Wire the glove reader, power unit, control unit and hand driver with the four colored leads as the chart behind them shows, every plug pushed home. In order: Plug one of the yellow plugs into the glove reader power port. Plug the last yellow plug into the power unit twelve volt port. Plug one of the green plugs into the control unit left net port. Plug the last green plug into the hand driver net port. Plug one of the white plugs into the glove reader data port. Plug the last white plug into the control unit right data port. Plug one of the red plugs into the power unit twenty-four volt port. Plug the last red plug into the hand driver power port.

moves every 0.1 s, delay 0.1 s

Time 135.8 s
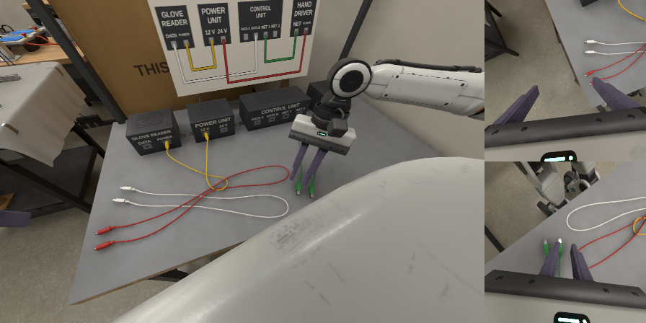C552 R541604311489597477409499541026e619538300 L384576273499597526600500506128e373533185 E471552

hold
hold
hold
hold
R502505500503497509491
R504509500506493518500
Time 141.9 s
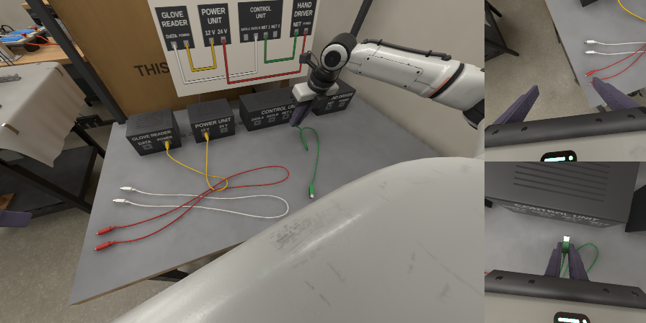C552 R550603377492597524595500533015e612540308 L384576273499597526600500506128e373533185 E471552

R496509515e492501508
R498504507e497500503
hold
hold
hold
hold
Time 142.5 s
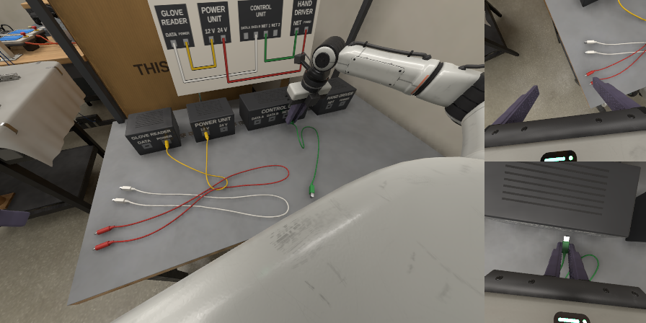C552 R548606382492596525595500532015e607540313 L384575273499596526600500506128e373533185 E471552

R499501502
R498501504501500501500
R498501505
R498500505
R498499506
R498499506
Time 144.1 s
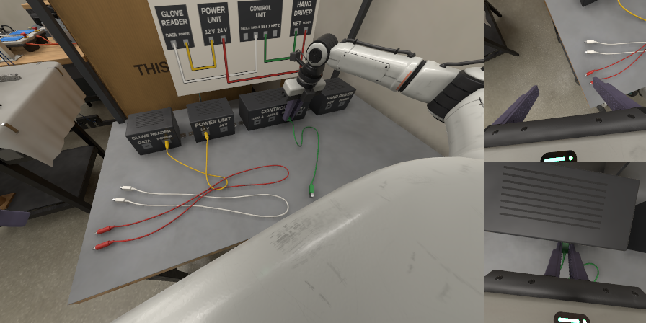C552 R546606388492597523595500532015e602542318 L384575273499596526600500506128e372533186 E471552

R500502501500500500500
hold
R499502502
hold
hold
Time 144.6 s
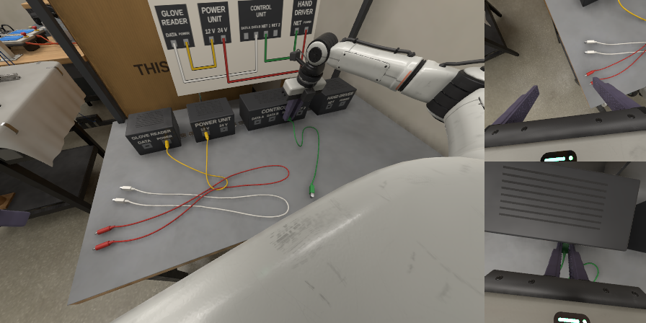C552 R547606388493597522595500531015e602542317 L384575273499596526600500506128e372533185 E471552

R499502502
R500501501500500500500
L500500501
hold
hold
hold
R500500500
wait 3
R500501500500500500511
R500501501
hold
R501502501
hold
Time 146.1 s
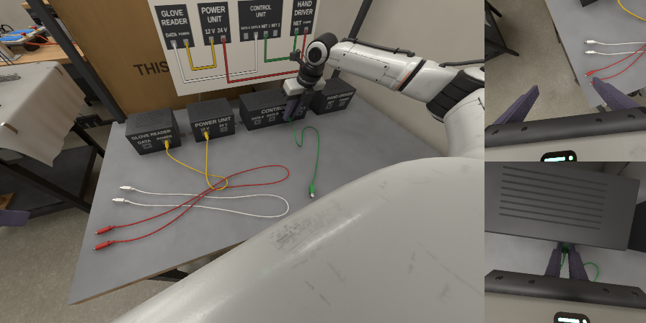C552 R547606388492597522595500531021e602542317 L384575273499596526600500506128e373533185 E471552

R500500500
hold
hold
R500499500
R500494499
R501487496
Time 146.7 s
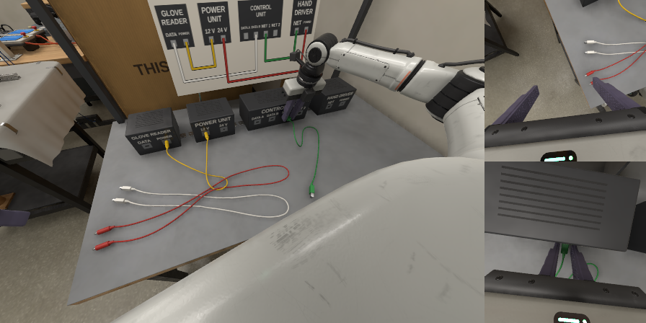C552 R547606388493597522595500531026e602542317 L384575273499597526600500506128e373533185 E471552

R505478488
R507473478500496500500
R506475466500486500500
R505482459499476500500
R503491461499470500500
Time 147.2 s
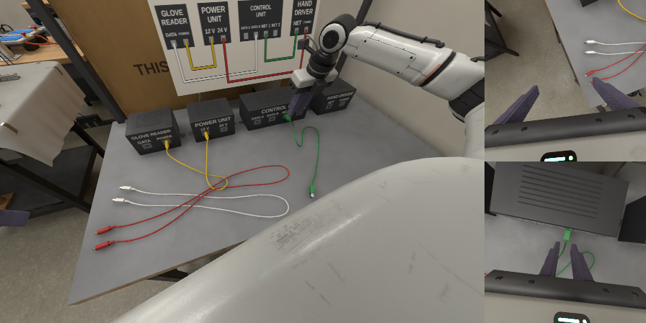C552 R549595378490597522592500540026e609539311 L384575273499597526600500506128e373533185 E471552

R500497464500467500500
R499500465500466500500
R500500466499466500500
R500500466499466501500
R500500465499466501500
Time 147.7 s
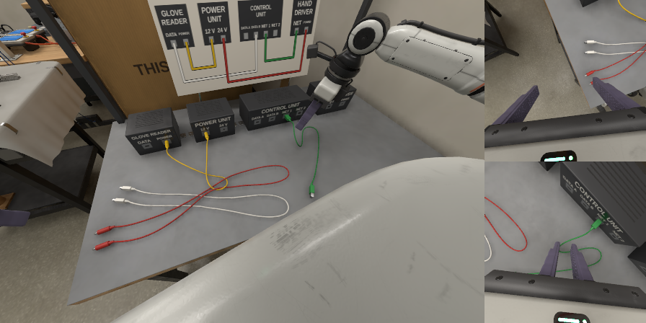C552 R550592358480597513552499586026e619536300 L384575273499597526600500506128e372533185 E471552

R500500465499466500500
R501499466500466500500
R502499466500465500500
R502500465499466500500
R502502466499466500500
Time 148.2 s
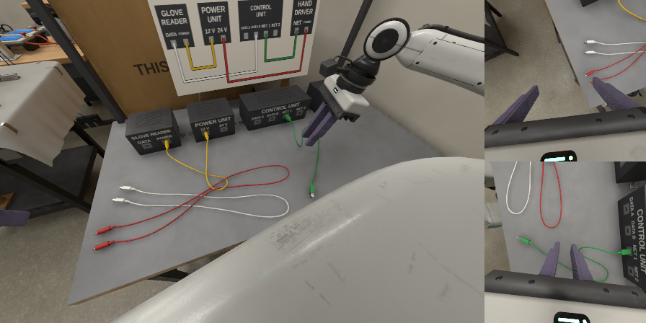C552 R550592339475597498488499599026e623535292 L384575273499597526600500506128e373533185 E471552

R502504466499466500500
R502507465499466500500
R503511466499466501500e503503496
R503517466499466501500
R503521468500468500500
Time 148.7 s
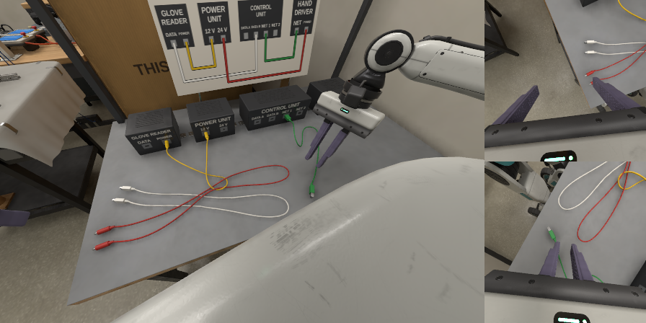C552 R551595320482597482430500572026e625534289 L384575273499597526600500506128e373533185 E471552

R503521474500474500500
R502516483499482500500
R501508492499491500500
hold
hold
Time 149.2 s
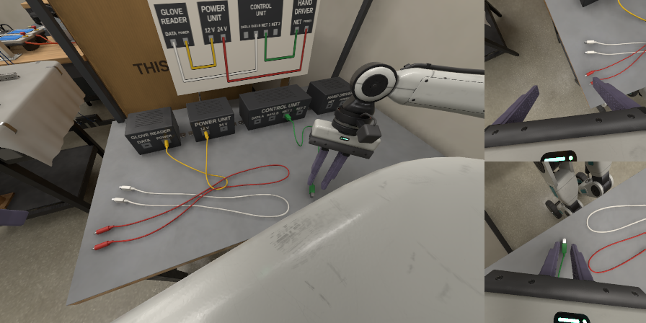C552 R552604308491597476407500537026e625534289 L384575273499597526600500506128e372533185 E471552

R499505500497497491491
R498509501494494482500e469515552
R496510502493493478500e460516557
R496510502494493479500e455516550
R497511502496494483500e462514536
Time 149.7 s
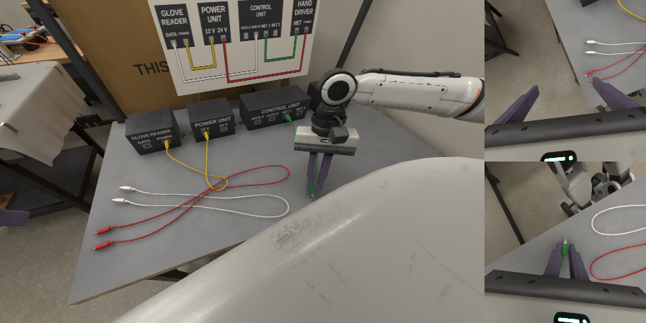C552 R552607308513594468407523529017e614540306 L384575273499597526600500506128e373533185 E471552

R498512501497496488500
R500511500499498493500
R500508500500499498500
R501505500
R502504500
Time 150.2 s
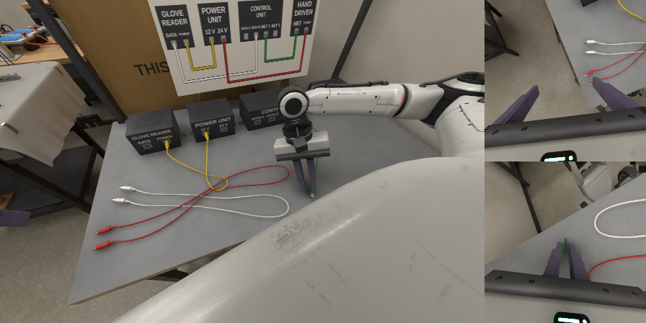C552 R551612309535587465412543521017e601545318 L384576273499597526600500506128e373533185 E471552

R503504499
R505504499
R507504498
R508505498500500502500
R508507499502500509500
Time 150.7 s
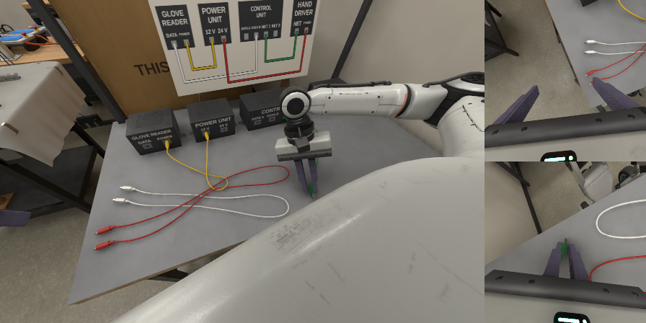C552 R552612309534587466412543521017e602545317 L384576273499596526600500506128e373533185 E471552

R506508501504500519500
R504507503506500529500
R507504503507500531500
R505501503506500520500
hold
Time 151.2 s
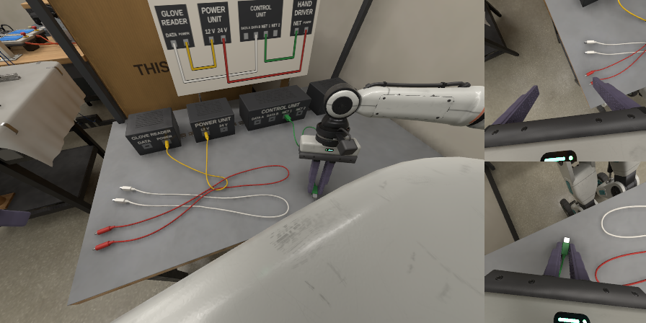C552 R556615309500596473403506523017e622537295 L384575273499596526600500506128e372533185 E471552

hold
R500500500500500500500
hold
hold
R500500500500500500497
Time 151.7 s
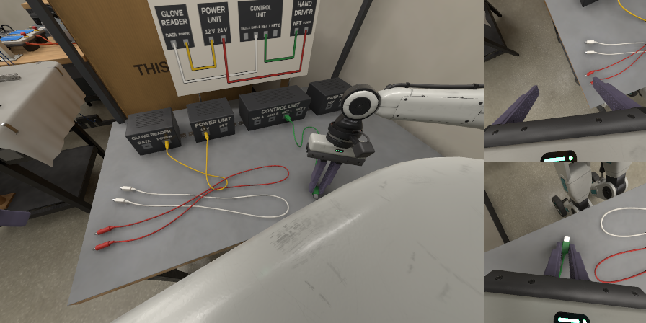C552 R556614309494597475403500523017e624535290 L384575273499597526600500506128e372533185 E471552

hold
hold
hold
hold
hold
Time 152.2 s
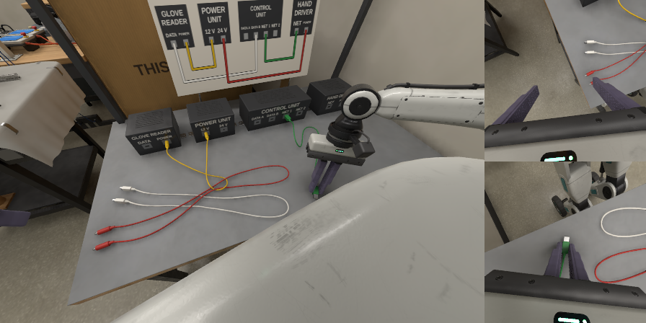C552 R556614309494597475403500523016e624535290 L384575273499597526600500506128e373533185 E471552

R500501500
R500503500
R500504500
R500505500
hold
hold
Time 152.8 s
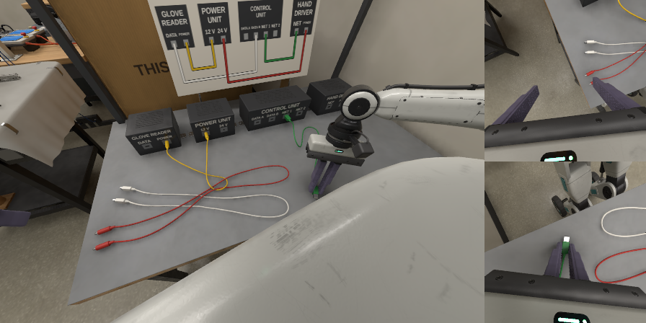C552 R556615309494597475403500523016e624535290 L384576273499596526600500506128e373533185 E471552

R500496499500500500492
R501486501500502500492
R506474511500511500492
R512466522500521500500
R516467531500529500500e506499486
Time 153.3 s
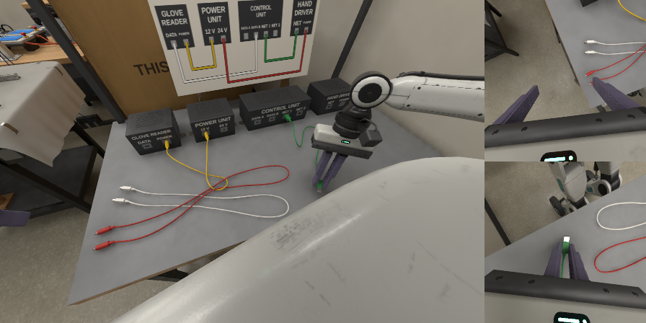C552 R558607313491597476406500534015e626534288 L384576273499597526600500506128e373533185 E471552

R518472536500533500500e505501488
R519480536499535500500e503500492
R519487534500536500500
R519493533500536499500
R520496532500535499500
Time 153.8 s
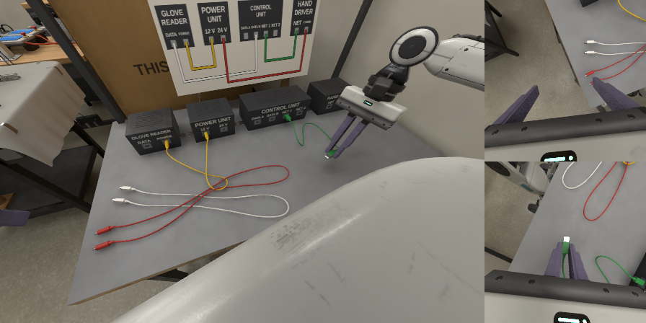C552 R568594331478596486446500584015e628533281 L384575273499596526600500506128e372533185 E471552

R520498532501535500500
R520499532501536500500
R520500532500536499500
R521501532500535499500
R521500532501535500500
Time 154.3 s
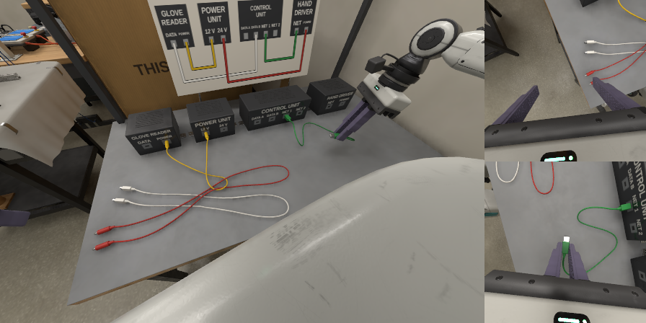C552 R579594349474597502512501599015e629532279 L384575273499597526600500506128e373533185 E471552

R521500532501536500500e499503504
R522501533500536499500
R522502535500535500500
R524505539501535500500
R524508545501535499500
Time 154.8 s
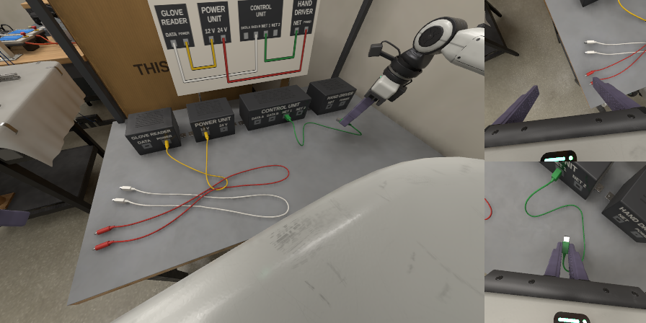C552 R592594368481597518572501570015e627533283 L384575273499597526600500506128e373533185 E471552

R521513550500530499500
R517518552501523499500
R510519545501514499500
R502518535501507499500
R497514524
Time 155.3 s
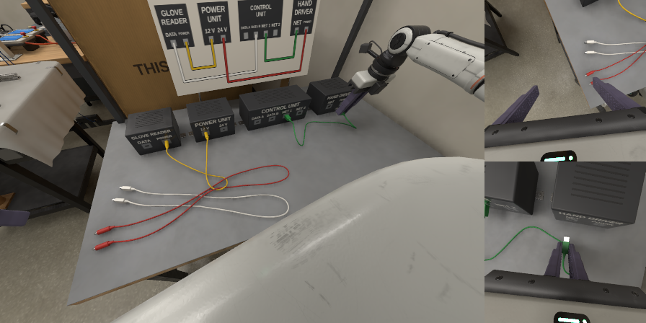C552 R600603393491597524595501533015e618538301 L384575273499597526600500506128e372533185 E471552

R496509516
R497504508
hold
R500500500500500500500
hold
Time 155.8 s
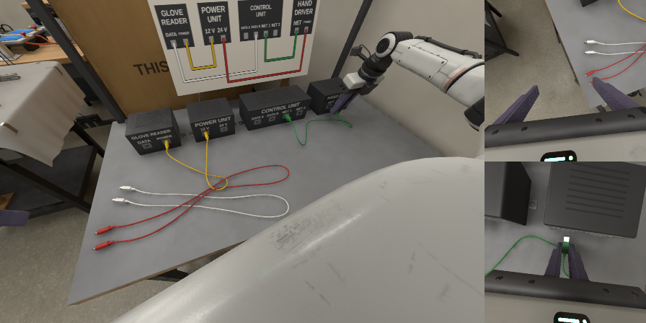C552 R599606399492597525595500532015e612540308 L384575273499597526600500506128e373533185 E471552

hold
hold
R499499501501500500500
R499500503
R499500505501500501500
R498500506
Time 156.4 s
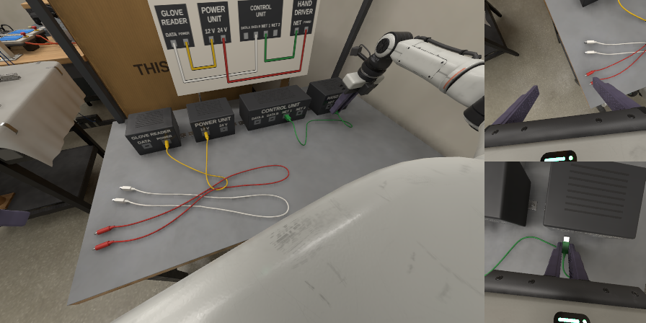C552 R599606400492596525595500531015e612541308 L384575273499597526600500506128e373533185 E471552

R498500505
R498500505
R498499506
R498500506
R498500506
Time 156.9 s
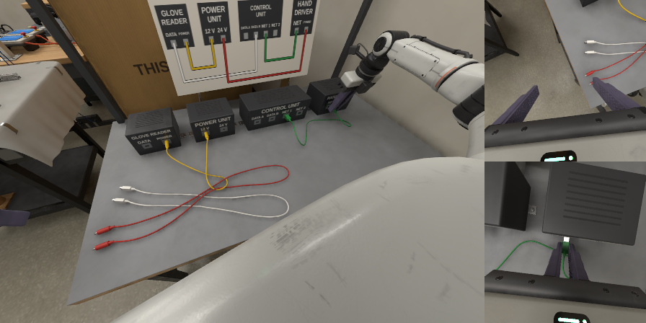C552 R598606403491596525595501532015e610541310 L384575273499597526600500506128e372533185 E471552

R498500507
R497500509
R497500509
R497500511
R496500512
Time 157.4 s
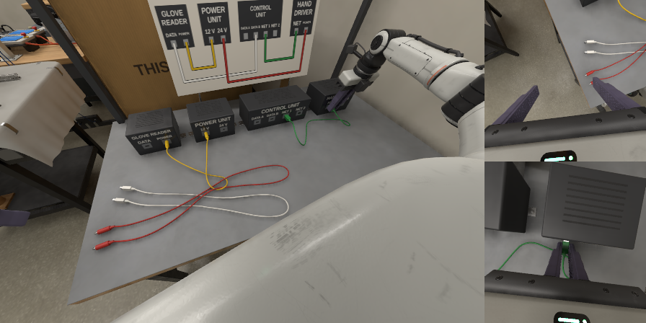C552 R598606404491597524595501532015e607542313 L384575273499596526600500506128e373533185 E471552

R496500512
R496500513
R495500515
R500502501500500500500
hold
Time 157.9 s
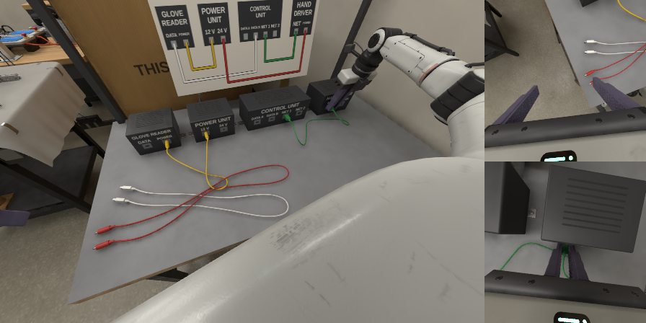C552 R597606406492597522595501532015e604542316 L384575273499596526600500506128e373533186 E471552

hold
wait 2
R500502502 L500500501
R500501500
hold
hold
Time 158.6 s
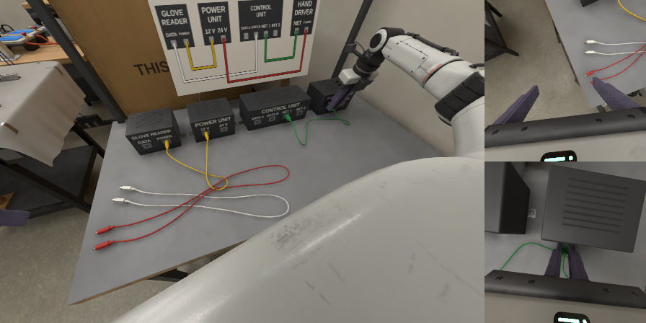C552 R597606405491597522595501532015e605542315 L384575273499597526600500506128e373533185 E471552

hold
hold
R501501501499500500511 L505505509500492500460
L511510518500483500460
L517514527500476500460
L520517533500470500500
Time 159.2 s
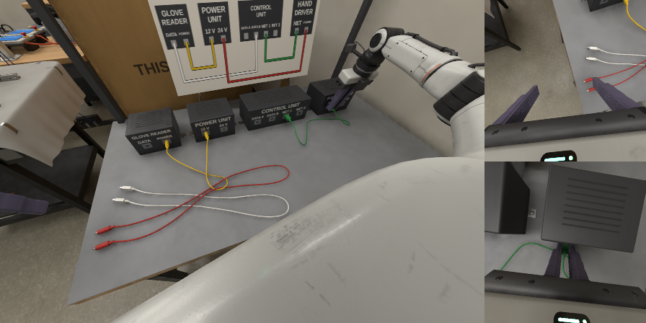C552 R598606405491597522595501532021e605542315 L388578279494597525597500524128e372533190 E471552

R500497500 L521519535500467500460
R501490497 L521520535500466500460
R503479490 L522521535501466500460e512501557
R504472482 L523523535501467500465e516503555
R496470471500499500500 L522527534501467500500e521509554
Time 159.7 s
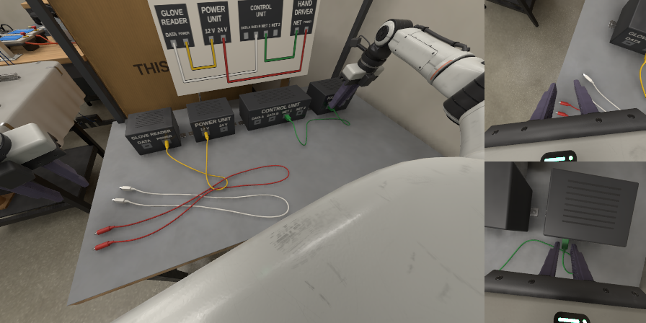C552 R598600402491597522595501532026e607541313 L399589298480597516564500576031e374534219 E471552

R484473462500497500500 L522531532501468500500e525511551
R471479461500495500500 L518529526501473500500
R461483463500493501500 L513522520501481500500
R457486464500493501500 L506513510501490500500
R456487464500493500500 L502504503
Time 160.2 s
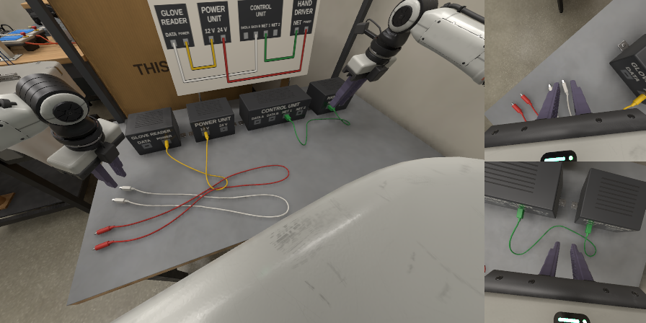C552 R585587383490597523592500539026e619536300 L409603312475597505521501598026e387539244 E471552

R456486464499493500500
R456486465499493501500
R456487465500493501500
R457487466500493501500
R464489471499494501500
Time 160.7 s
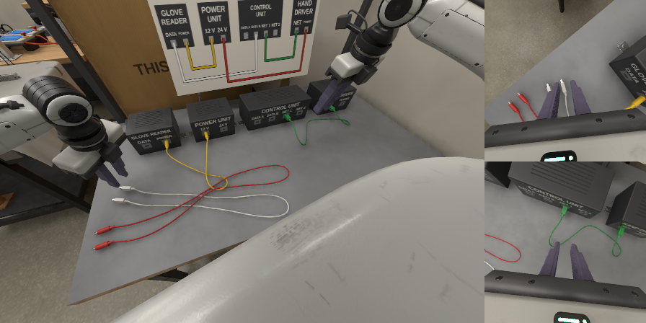C552 R561580363488597523586499550026e621535297 L409604312475597505520500598026e387540245 E471552

R473492479499496501500
R485496489
hold
hold
hold
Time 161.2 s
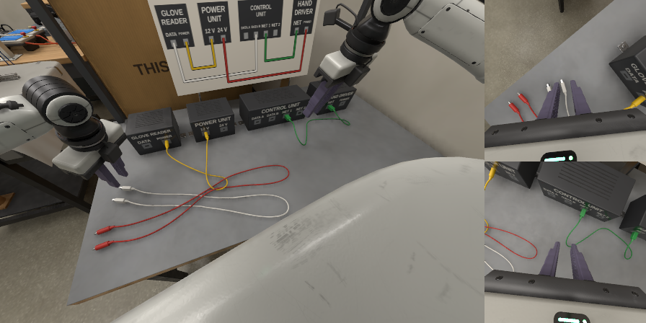C552 R552577356486597522584500554026e619535299 L409604312475597505521500598026e387540245 E471552

R500500500500499500500
L500501500501499500491
L500505497509497498500
L500510494518494497500
L500511492523493496500
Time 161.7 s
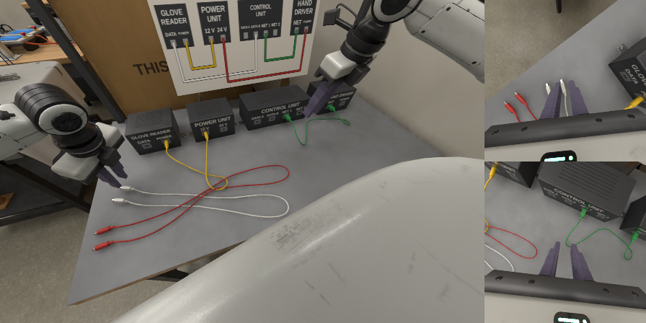C552 R552577356486597522584500555026e619535299 L409605311476596514517490598017e385541242 E471552

L501511492522493497500
L501512493517494498500
L501513496512496498500
L501511498506498499500
L500507499502500500500
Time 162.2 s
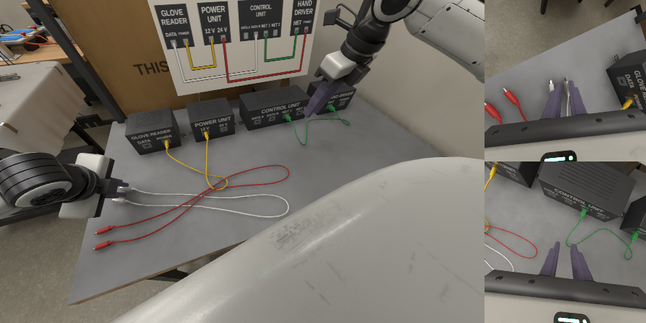C552 R552577356486597522584500555026e619535299 L410611308477588542506458591017e377549223 E471552

L500506500
hold
L500505502
L500505504
L500506505
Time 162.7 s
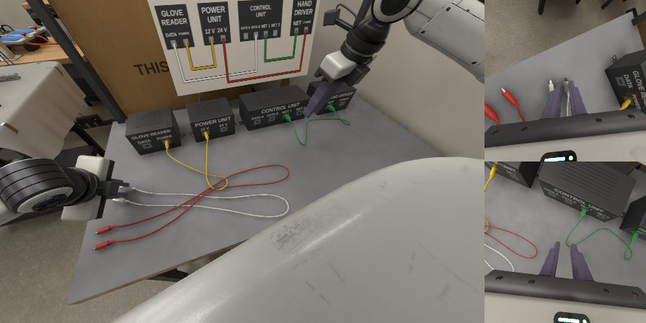C552 R552577356486597522584500555026e619535300 L410612309477587544506456590017e376550222 E471552

R499500500 L501507504497500500500
R499500500 L501508503489500501500
L502508503480500501500e515492537
L503506505472500502500e524487550
L505505505469500502500
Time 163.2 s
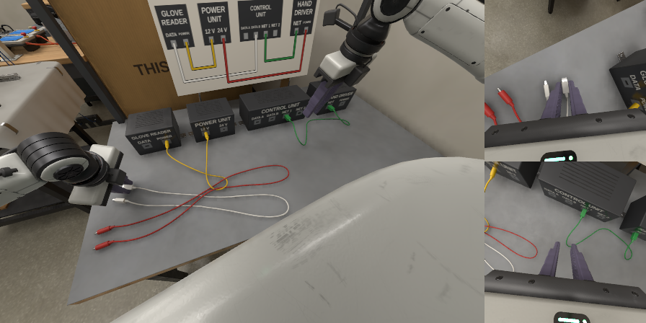C552 R552577356486597522584500555026e619535300 L410613312476593526506475597017e380548232 E471552

L506503504479501501500
hold
L501499500499500500500
hold
hold
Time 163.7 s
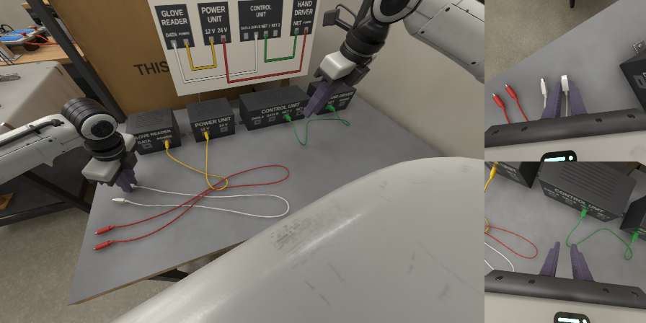C552 R552577356486597522584500555026e619535300 L412614313474597501506501600017e390546248 E471552

L500500500501500500497
hold
hold
L500501500
L500503500
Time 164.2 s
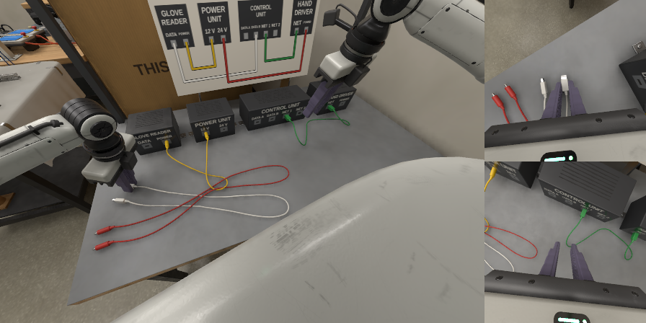C552 R552577356486597522584500555026e619535299 L412614313474597502506500600015e390546247 E471552

L500504500
L500505500
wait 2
L500497500499501500492
L500489502499503499492
L503481509500513499492
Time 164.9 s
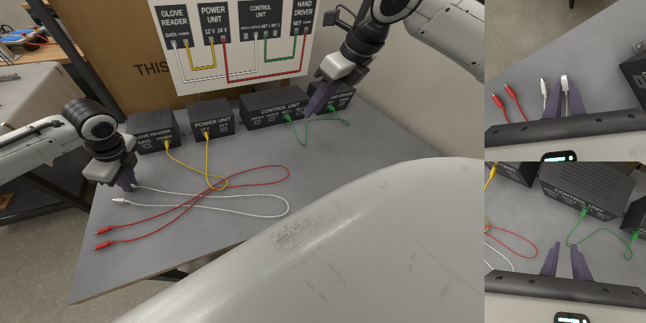C552 R552577356486597522584500555026e619535299 L412614313474596502507500600015e390545248 E471552

L506479514500525500500
L509483518500531500500
L510489520500533500500e501490502
L509492520501534500500e500491501
L509493520501534500500
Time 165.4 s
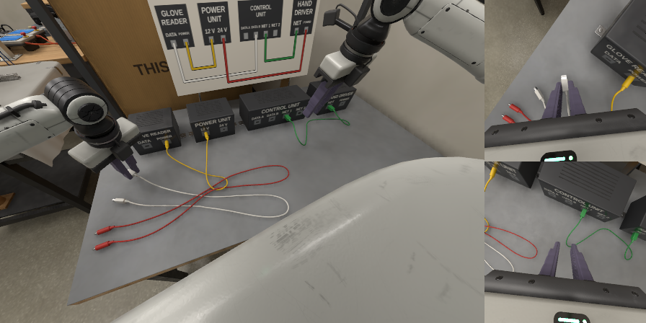C552 R552577356486597522584500555026e619535299 L415605320478597512550500587015e390540249 E471552

L509494521500534500500
L509495523500534500500
L506501525500529500500
L502506527501521500500
L498508522501511500500
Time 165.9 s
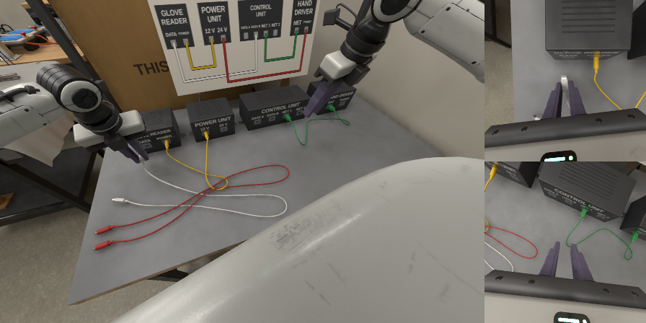C552 R552577356486597522584500555026e619535300 L420603333490597523591500541015e392539251 E471552

L497507514501504500500
L498505507
hold
L499500500
hold
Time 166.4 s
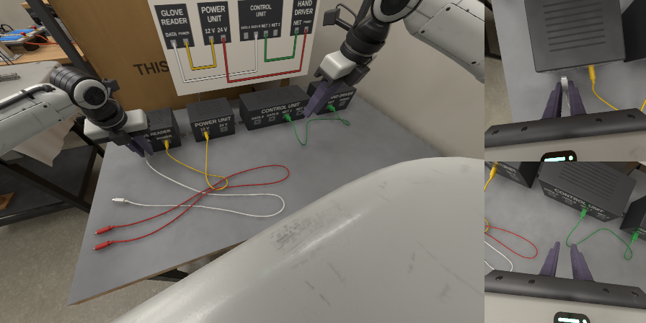C552 R552577356486597522584500555026e619535299 L419606340492597525595499531015e395541254 E471552

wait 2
L500500501
L499500503500500501500
L498500504
L498500505
L498500505501500500500
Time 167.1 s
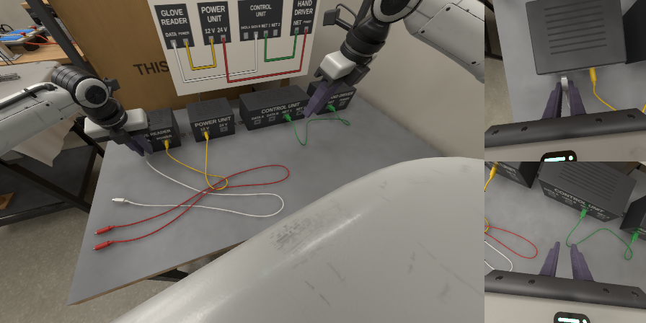C552 R552577356486597522584500555026e619535299 L418606341491597525595500532015e396541254 E471552

L499500505
L498500505
L498500506
L497500508
L497500509
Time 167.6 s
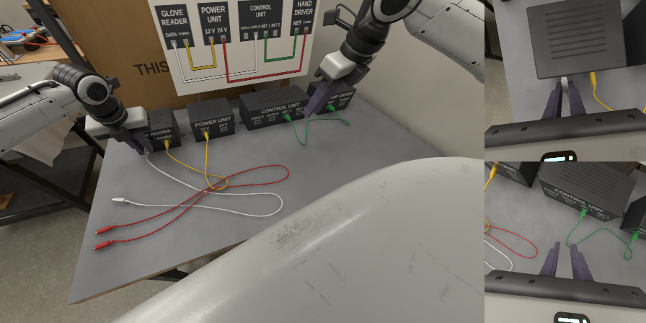C552 R552577356486597522584500555026e619535300 L418606343492597524595500532015e397541256 E471552

L496500510
L496500512
L496500511
L496500513
L500501501501500500500
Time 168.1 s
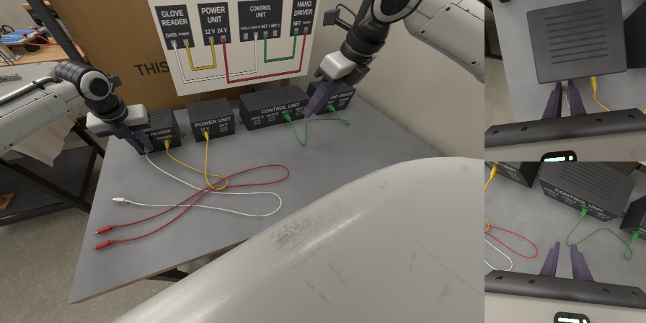C552 R552577356486597522584500555026e619535300 L417606345492597522595500531015e400541258 E471552

L499501501503500501500
hold
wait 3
L500500500500500500500
hold
hold
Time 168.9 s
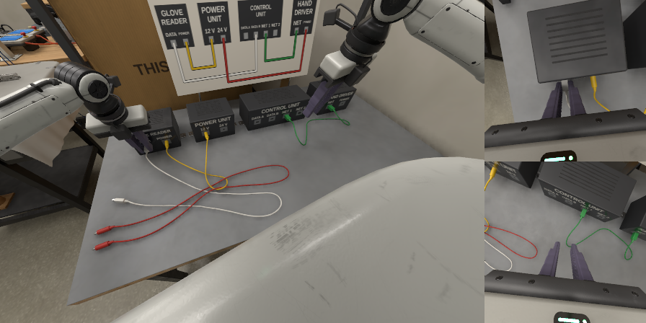C552 R552577356486597522584500555026e619535299 L417606344491597524595501532015e399541257 E471552

hold
R487502495500498500500 L500500501501500500511
R473504490500496500500
R459506485500494500500 L499500501501500500500
R449506481500492500500 L499499501
R445506480500491500500 L500495500
